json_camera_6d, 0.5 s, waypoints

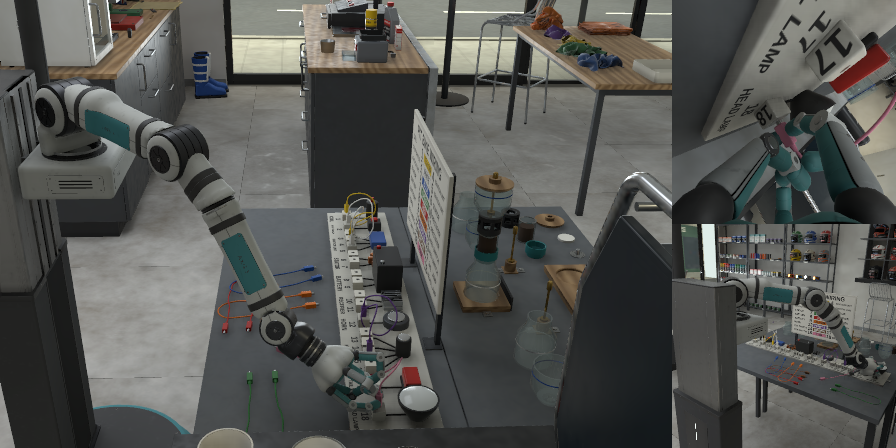R 84 358 1483, 80 60 0, 50 -66 -55, 38, tips 0 28 99, 11 1 141, 16 21 108, -16 21 108, -12 2 142. Base. Camera 1022, 2 -90 -44
{"arm": {"position": [0.084, 0.358, 1.483], "rotation": [0.331, -0.442, 0.834, 0.503, -0.665, -0.552], "gripper": 0.038, "thumb": [0.000, 0.028, 0.099], "index": [0.011, 0.001, 0.141], "middle": [0.016, 0.021, 0.108], "ring": [-0.016, 0.021, 0.108], "little": [-0.012, 0.002, 0.142]}, "base": [0.000, 0.000, 0.000]}

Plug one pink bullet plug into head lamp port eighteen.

{"arm": {"position": [0.082, 0.362, 1.486], "rotation": [0.222, -0.451, 0.864, 0.528, -0.689, -0.496], "gripper": 0.038, "thumb": [0.000, 0.028, 0.100], "index": [0.001, -0.002, 0.135], "middle": [0.016, 0.022, 0.109], "ring": [-0.016, 0.022, 0.109], "little": [-0.001, -0.001, 0.135]}, "base": [0.000, 0.000, 0.000]}
